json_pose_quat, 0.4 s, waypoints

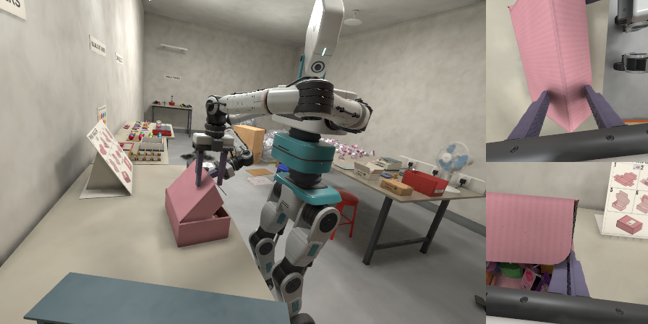R 501 -77 852, 90 2 -43, 0 -100 -5, 2. L 491 100 931, 2 0 -100, -100 -6 -2, 67. Base. Camera 704 784 1236, -42 -86 -29, -91 40 13
{"right": {"position": [0.501, -0.077, 0.852], "rotation": [0.020, -0.845, 0.013, -0.534], "gripper": 0.002}, "left": {"position": [0.491, 0.100, 0.931], "rotation": [0.006, -0.729, 0.684, -0.006], "gripper": 0.067}, "base": [0.000, 0.000, 0.000]}

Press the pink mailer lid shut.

{"right": {"position": [0.502, -0.077, 0.853], "rotation": [0.023, -0.848, 0.014, -0.529], "gripper": 0.000}, "left": {"position": [0.503, 0.102, 0.920], "rotation": [0.039, -0.731, 0.681, -0.034], "gripper": 0.043}}
